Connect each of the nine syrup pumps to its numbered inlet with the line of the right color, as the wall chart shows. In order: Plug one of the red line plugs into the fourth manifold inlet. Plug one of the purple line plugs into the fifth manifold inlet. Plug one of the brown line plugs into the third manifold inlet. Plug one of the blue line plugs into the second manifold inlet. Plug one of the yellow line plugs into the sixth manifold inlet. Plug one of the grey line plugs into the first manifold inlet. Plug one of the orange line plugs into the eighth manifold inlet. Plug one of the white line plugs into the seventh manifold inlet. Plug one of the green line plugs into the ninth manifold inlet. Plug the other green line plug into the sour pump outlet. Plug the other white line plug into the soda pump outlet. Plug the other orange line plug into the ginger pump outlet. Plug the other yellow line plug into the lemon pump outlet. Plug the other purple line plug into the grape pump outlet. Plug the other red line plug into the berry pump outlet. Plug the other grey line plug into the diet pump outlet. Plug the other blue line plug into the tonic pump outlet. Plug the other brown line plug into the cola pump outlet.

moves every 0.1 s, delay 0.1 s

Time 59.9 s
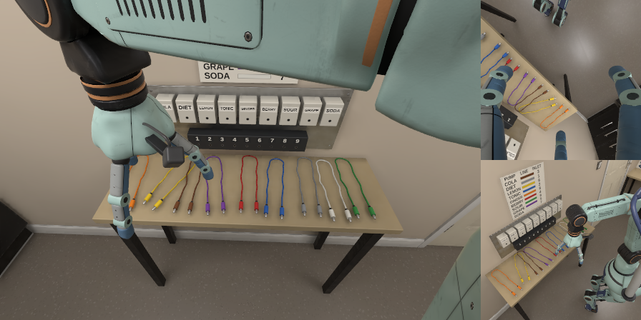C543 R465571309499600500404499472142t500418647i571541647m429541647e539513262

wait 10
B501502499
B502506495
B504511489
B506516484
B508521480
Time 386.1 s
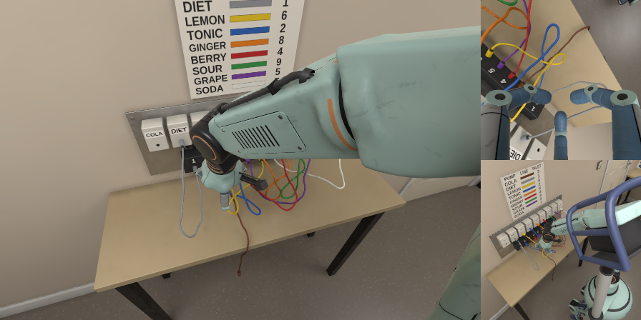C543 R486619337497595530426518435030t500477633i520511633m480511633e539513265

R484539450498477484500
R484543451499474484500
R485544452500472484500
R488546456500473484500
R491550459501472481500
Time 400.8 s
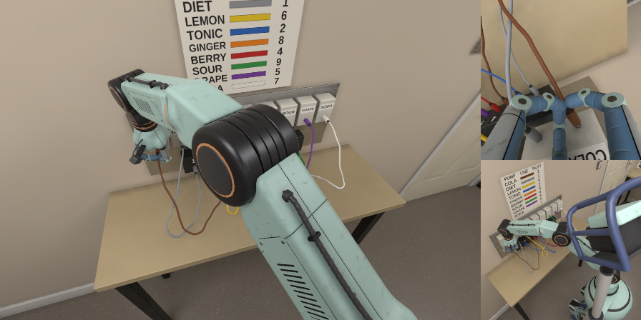C543 R438621378494598520423483562000t500500632i511508633m492502632e501549302

Rt500515486i478486480m519492481
Rt500517484i476484477m521490478
Rt500518482i475483474m523489475
Rm523489476
Rt500518483
R500500502502500500500
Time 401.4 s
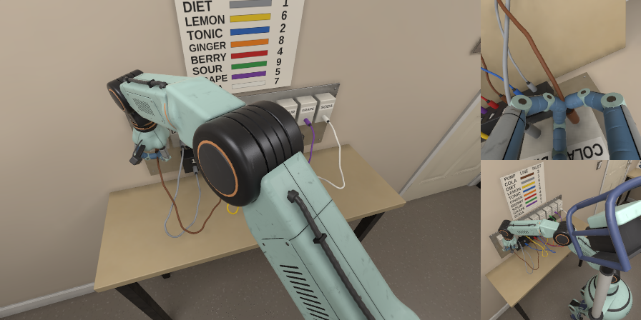C543 R437621379493597523424480561000t500501632i510508632m493501632e501547301

R499501504506500501500
R499501505510500503500
R499501506513500504500
R498500507512500504500
R497500508508500503500i475484475
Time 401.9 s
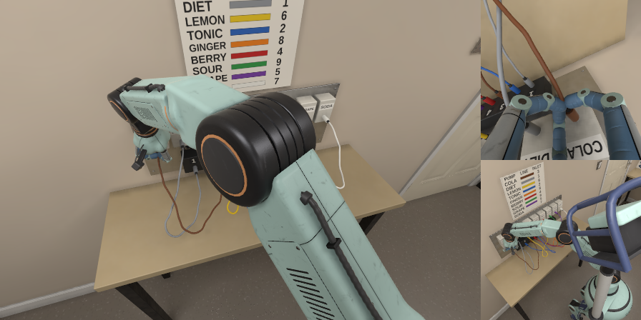C543 R437621380489592538425468557000t500501632i510508632m492501632e504541297

R497500509503500501500
R498501509t500516485i477485478m522492479
R498499508t500514488i479486482m520494483
Rt500512490i482488485m517496486
Rt500511493i485490489m515498490
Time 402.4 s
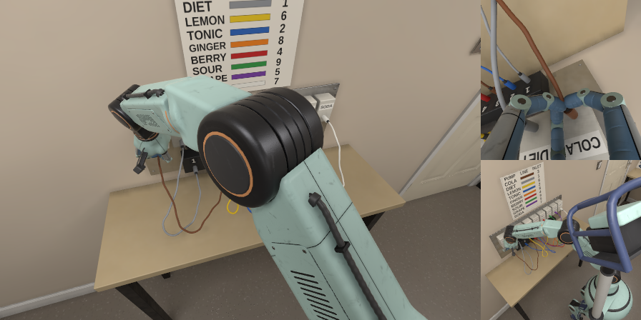C543 R437621382488590542425464556000t500499632i511507632m491499632e504541297

Rt500509495i488493492m512500493
Rt500506497i491495495m508502495
R499501506t500505498i493496496m506502497
R500501502t500499499i497498497m503504498
R501501498t500487501i503502498m496508499
R501502498t500481500i507505499m492510499
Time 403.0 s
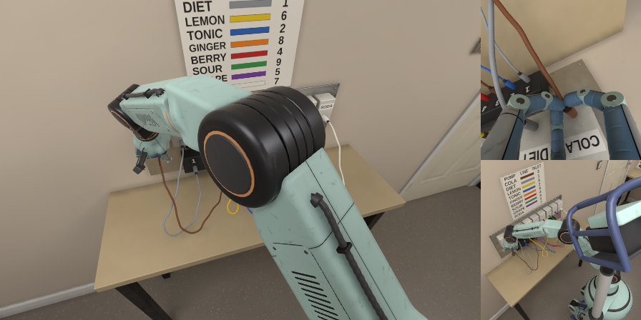C543 R437621381488590542425464556004t500496632i513506633m488502632e505540296

R501500498t500480501i508506500m492508500
R502495495t500487499m493507501
R503490491t500496499i503502500m497504501
R505487482499500500500i501500500
R508485472498500499500t500501500
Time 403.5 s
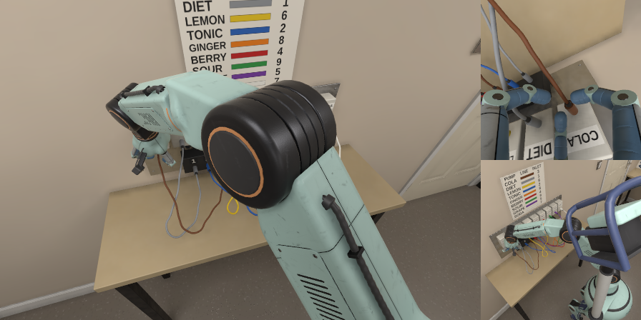C543 R438617376488590541425464556031t500477632i520512632m480512632e507536293

R513480462496500499500m500499500
R516476455494500498500
R519473454492500497500
R519471454490500497500
R520469455488500497500
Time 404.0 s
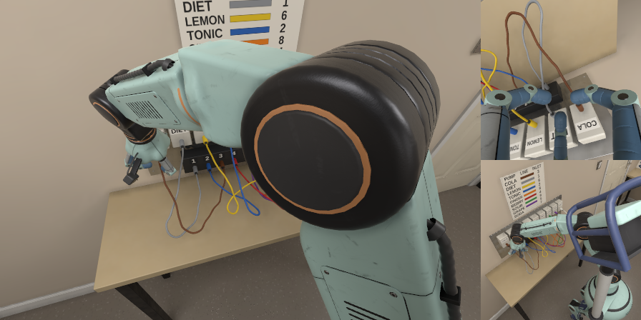C543 R447604353491594532424473559030t500477632i520511632m480511632e518523280

R521468455488500496500
R521469456488500496500
R520470458489500497500
R517476465493500498500
R513484475496500498500
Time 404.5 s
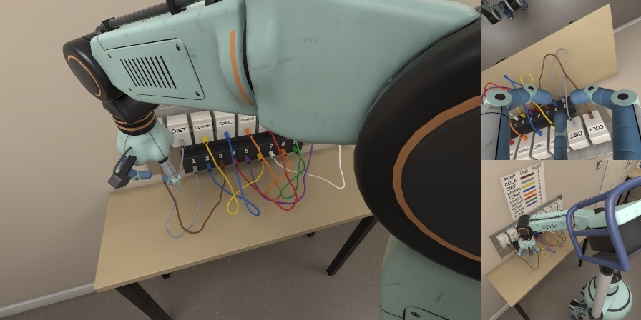C543 R457589330495599515423487563030t500477632i520511632m480511632e530516269

R507492486
R501497496
hold
hold
hold
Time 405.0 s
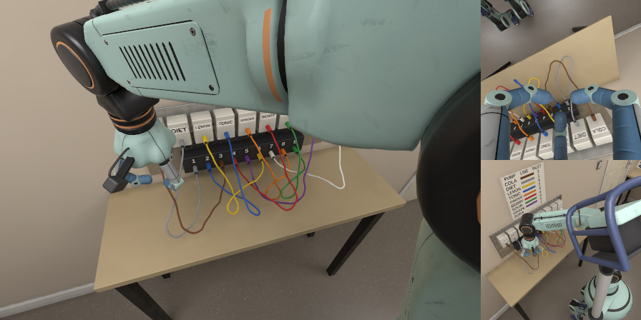C543 R459587326496599513423489563030t500477632i520511632m480511632e532515268

hold
hold
hold
hold
hold
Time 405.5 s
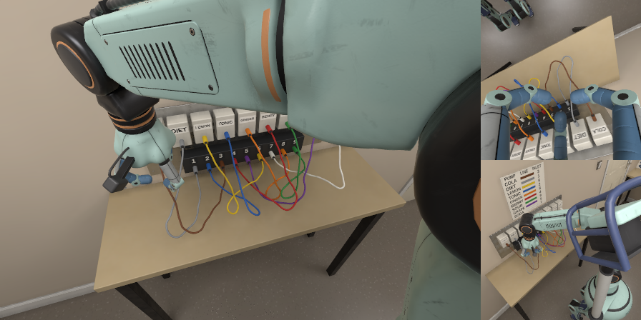C543 R459587326496599513423489563030t500477632i520511632m480511632e532515268

hold
hold
hold
hold
hold
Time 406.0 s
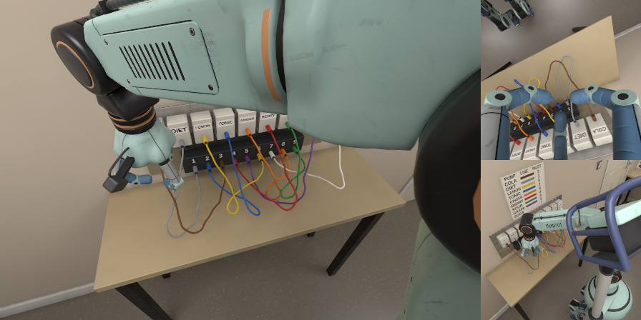C543 R459587327496599513423489563030t500477632i520511632m480511632e532515268

done
